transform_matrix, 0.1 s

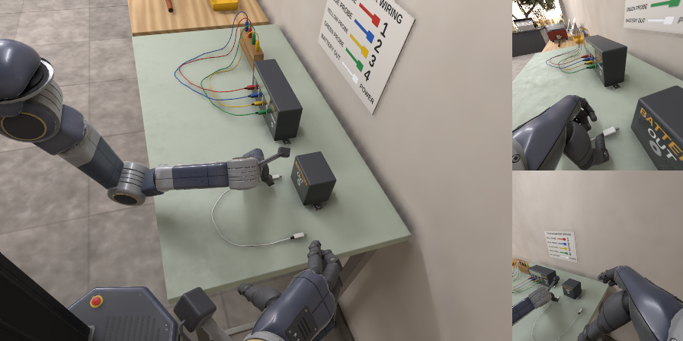R 520 -85 349, -8 69 -72, 89 38 27, 96, tips 15 -12 123, 21 106 124, 4 106 125, -13 107 122, -28 104 102. L 556 340 29, 47 12 -87, 24 -97 0, 16, tips 17 -25 106, 17 -69 108, 7 -43 74, -10 -40 66, -21 -39 60. Base. Camera 446 -270 800, 7 63 -78, 100 -3 7
right matrix: -0.458 0.885 -0.076 0.520 0.616 0.378 0.691 -0.085 0.641 0.270 -0.718 0.349; gripper: 0.096; thumb: 0.015 -0.012 0.123; index: 0.021 0.106 0.124; middle: 0.004 0.106 0.125; ring: -0.013 0.107 0.122; little: -0.028 0.104 0.102
left matrix: 0.849 0.238 0.472 0.556 0.208 -0.971 0.116 0.340 0.486 0.000 -0.874 0.029; gripper: 0.016; thumb: 0.017 -0.025 0.106; index: 0.017 -0.069 0.108; middle: 0.007 -0.043 0.074; ring: -0.010 -0.040 0.066; little: -0.021 -0.039 0.060
base: 0.000 0.000 0.000

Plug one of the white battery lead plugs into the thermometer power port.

right matrix: -0.459 0.885 -0.075 0.520 0.616 0.378 0.691 -0.085 0.640 0.271 -0.719 0.349
left matrix: 0.848 0.243 0.471 0.557 0.212 -0.970 0.118 0.340 0.485 0.000 -0.874 0.026; gripper: 0.014; thumb: 0.017 -0.028 0.106; index: 0.018 -0.066 0.108; little: -0.021 -0.039 0.059
